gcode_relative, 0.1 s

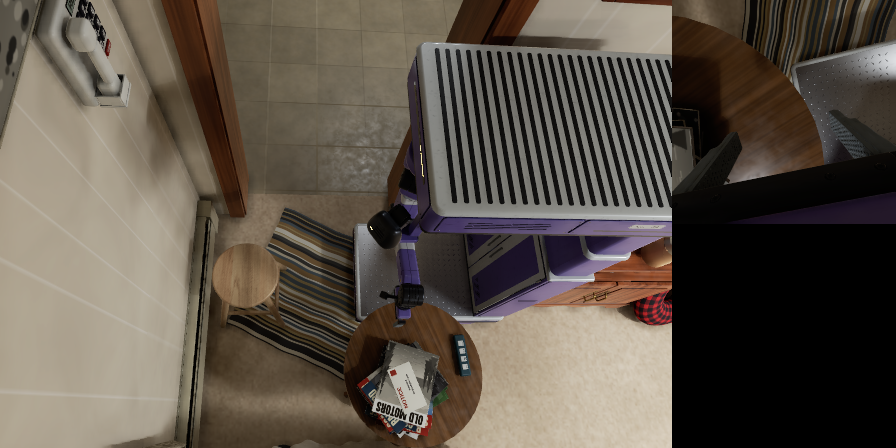R 298 303 700, 0 0 -100, 0 -100 0, 110. Camera 697 647 2499, -9 -36 -93, -100 2 9

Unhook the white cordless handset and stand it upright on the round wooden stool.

G91 G1 X0.1 Y0.5 Z0.1
